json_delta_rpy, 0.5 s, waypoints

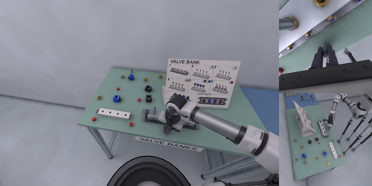R 552 -79 30, 0 0 -100, -34 -94 0, 15. Base. Camera 249 15 613, 68 13 -72, 19 -98 0

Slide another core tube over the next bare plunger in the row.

{"arm": {"position": {"x": 49.1, "y": -31.3, "z": 83.5}, "grip": 0.08}}
